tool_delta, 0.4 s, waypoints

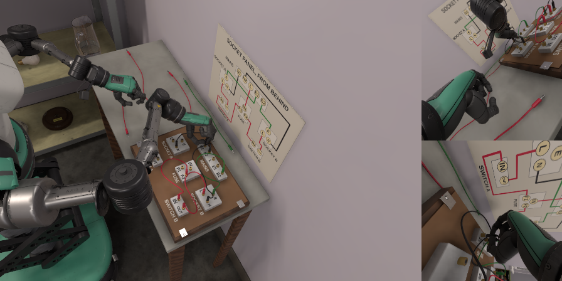R 70 828 565, 37 75 -54, 90 -16 40, 0, tips 16 38 105, 19 55 108, 7 45 62, -10 43 56, -22 41 51. L -189 836 726, 31 95 2, -95 31 -6, 5, tips 18 -33 106, 18 -62 107, 6 -43 74, -10 -40 66, -21 -39 60. Base. Camera 900, 8 82 57, 99 -10 0

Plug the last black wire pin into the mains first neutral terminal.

R506498509501500499500t503511494i502488492m500500500r500499500l500500500 L500499501499500500501t500501500i500500500m500500500r500500500l501500500 B499500501
